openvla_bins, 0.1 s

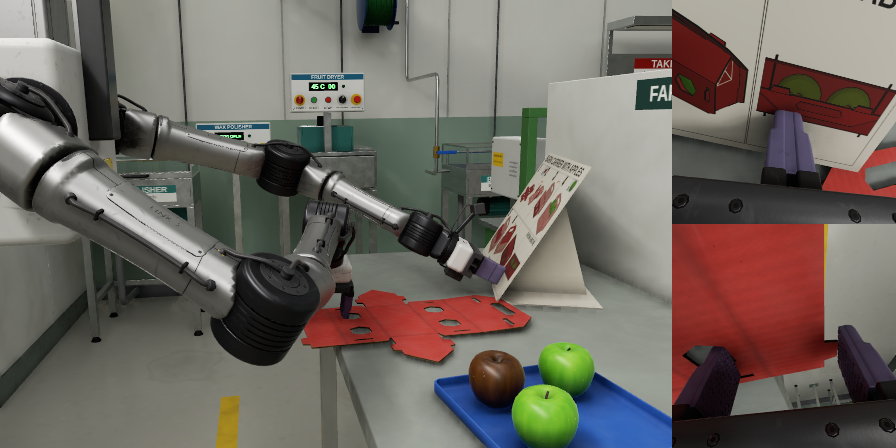R -31 154 1049, -9 90 43, -98 -1 -18, 84. L 326 101 1183, 89 46 -1, -10 17 -98, 0. Base. Camera 1209, -2 -98 -18

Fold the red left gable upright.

128 128 127 129 127 128 218 128 128 128 128 128 128 0 128 128 128
